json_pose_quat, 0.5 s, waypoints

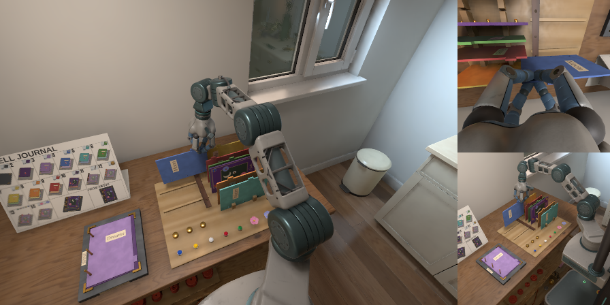R 674 29 199, -1 14 -99, 67 73 10, 5, tips 0 -12 156, 12 0 157, 0 12 156, -12 0 156. Base. Camera 18 136 796, 69 -24 -69, -33 -94 0
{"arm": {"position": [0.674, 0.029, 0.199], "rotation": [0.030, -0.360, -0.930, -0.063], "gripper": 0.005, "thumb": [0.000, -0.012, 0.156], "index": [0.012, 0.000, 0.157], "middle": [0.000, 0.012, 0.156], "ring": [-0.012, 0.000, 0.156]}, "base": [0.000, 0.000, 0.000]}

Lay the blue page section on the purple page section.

{"arm": {"position": [0.587, 0.136, 0.187], "rotation": [0.177, -0.537, -0.814, -0.132], "gripper": 0.000, "thumb": [0.000, 0.009, 0.142], "index": [-0.021, 0.000, 0.131], "middle": [0.000, -0.021, 0.131], "ring": [0.021, 0.000, 0.132]}}
